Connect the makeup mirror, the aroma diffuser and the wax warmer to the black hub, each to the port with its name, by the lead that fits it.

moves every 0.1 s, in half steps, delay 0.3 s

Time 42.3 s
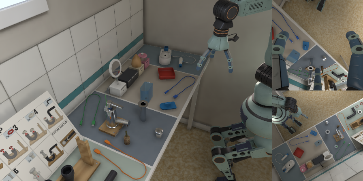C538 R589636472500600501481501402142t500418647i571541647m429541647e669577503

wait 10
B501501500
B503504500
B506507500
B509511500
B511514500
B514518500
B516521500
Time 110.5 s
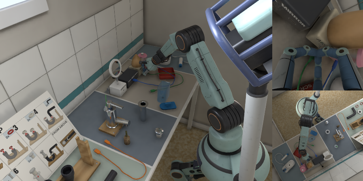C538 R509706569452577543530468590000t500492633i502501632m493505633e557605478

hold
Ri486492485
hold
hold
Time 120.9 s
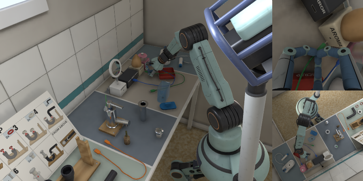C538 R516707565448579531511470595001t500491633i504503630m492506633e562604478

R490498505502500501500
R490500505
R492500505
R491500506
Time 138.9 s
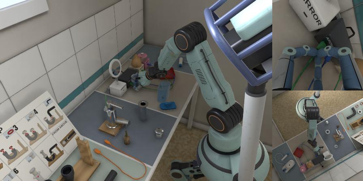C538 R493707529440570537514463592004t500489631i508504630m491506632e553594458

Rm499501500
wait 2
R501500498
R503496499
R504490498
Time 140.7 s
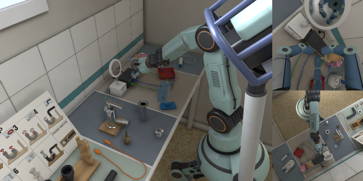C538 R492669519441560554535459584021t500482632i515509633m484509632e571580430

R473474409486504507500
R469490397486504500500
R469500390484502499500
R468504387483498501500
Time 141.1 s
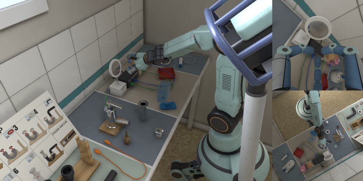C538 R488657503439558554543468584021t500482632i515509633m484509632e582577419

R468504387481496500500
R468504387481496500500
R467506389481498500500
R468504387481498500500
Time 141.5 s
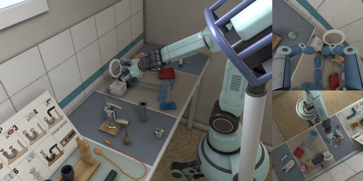C538 R482656479439564547544478587021t500482632i515509633m484509632e590577418

R468504387482496498500
R469502390483496496500
R469502390483498496500
R467504389484500495500
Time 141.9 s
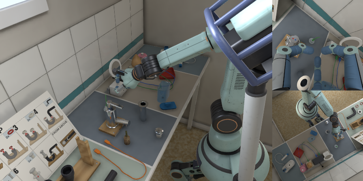C538 R475657455439569538543489589021t500482632i515509633m484509632e591577423

R469508392487502494500
R473518402488506492500
R478538419491510487500
R481558440496516483500
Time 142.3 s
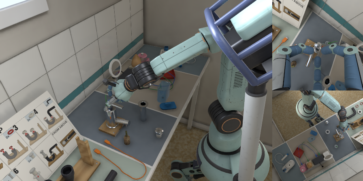C538 R469657434441574532543496590021t500482632i515509633m484509632e586577425

R487582465501522477500
R492602483505526474500
R495612492509528475500
R498608496510528478500
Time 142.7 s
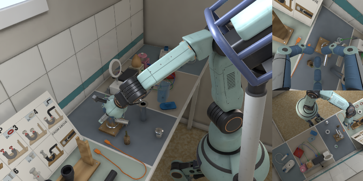C538 R465669418456582536554492584021t500482632i515509633m484509632e566581421

R498602499509522482500
R498594499509516487500
R502578501
R500560500501504498500
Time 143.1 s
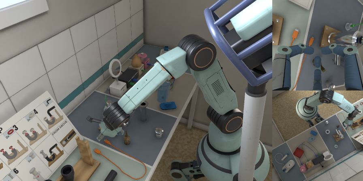C538 R464693417478585549567477571021t500482632i515509633m484509632e545591413

R502540501
R501524498500500500500
R501512498
hold
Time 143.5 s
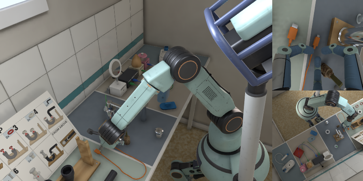C538 R465706418483584552569473567021t500482632i515509633m484509632e536597410

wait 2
R500502504
R496504509
R495504511500498500500
R496504509
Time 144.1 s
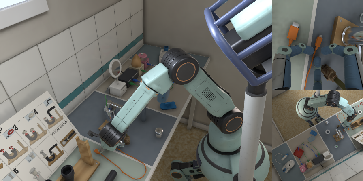C538 R465708417483584552569473567021t500482632i515509633m484509632e535598410

R498504511
R496506509
R496506509
R497506508
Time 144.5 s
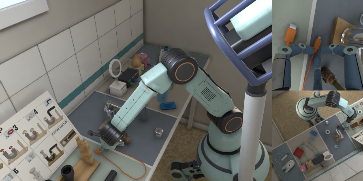C538 R464709420483584551569473567021t500482632i515509633m484509632e535598411

R501508503
R500510500
R500510500
R500510500
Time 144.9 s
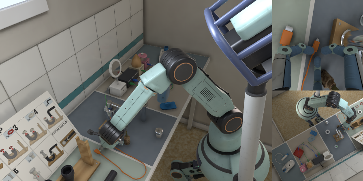C538 R463710422483584551569473567021t500482632i515509633m484509632e534599411

R500510500
R500510500
R500500500
Rm499499501
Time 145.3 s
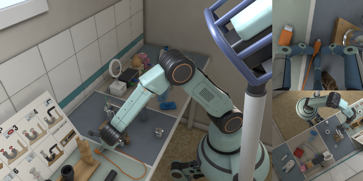C538 R463712421483584551569473567020t500482632i515509633m484509632e533600411

hold
hold
hold
hold
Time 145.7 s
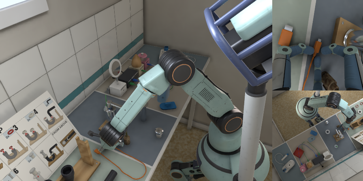C538 R464712421483584551569473567020t500482632i515509633m485509632e533600411

R500502500t500505500i496497500m504497500
R500504500
Rt500505500
R499504502t500504500i496498500m504497500
R499504502t500504500i496498500m504497500
R500506500t500504500i496498500
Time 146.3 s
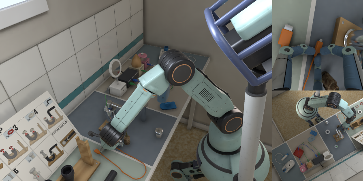C538 R464712421483584551569473567012t500486633i512507633m488508632e533600411

Rt500502498i497498498m502498498
Rt500504497i494496496m505496496
R499508502i493496496
R499506502
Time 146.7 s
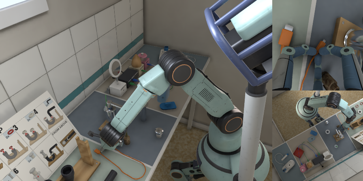C538 R464712421483584551569473568009t500488633i511507633m490507633e533600411

R499500502
R499494502
R500484500t500503498m504496497
R503476499t500504498i497498499
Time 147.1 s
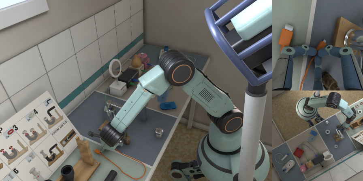C538 R464712421483584551569473567002t500490632i506504630m492506632e533600411

R504476498i497498498m505496496
R504478498
R501486498t500505497i497498498m506496496
hold
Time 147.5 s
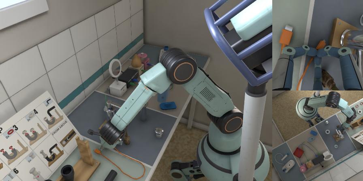C538 R464708421483584551569473568002t500490632i505503630m492506632e535598411

hold
hold
R498490499502496504500t500507496i493496496m509493493
R495476497503492509500t500509495i491495494m511492491
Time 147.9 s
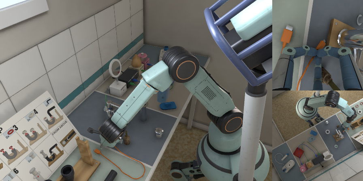C538 R464706421483584551569473567001t500490632i505503630m492506632e536597411

R489456495505488515500t500509494i491495493m512492490
R483440496506484520500t500510493i490494492
R478426500508482529500m513491489
R470418502508480531500
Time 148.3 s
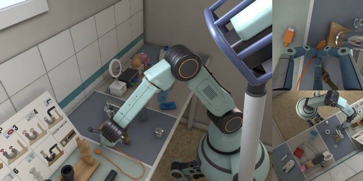C538 R462701420474581552566476571001t500491633i505503631m492506633e540594412

R464416508507482533500
R459418516507484533500
R455420526510486533500
R453428532509488530500t500511492i488493490m514490487
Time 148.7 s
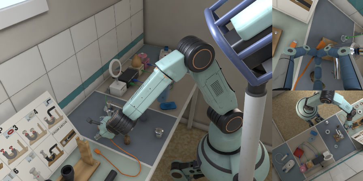C538 R455684421450570551560486579000t500491633i505503631m492506633e550588415

R453436544509490527500t500512491i487492489m516490486
R455444555510492525500t500514490i486492487m517489484
R457452567512494522500
R463462576514496519500
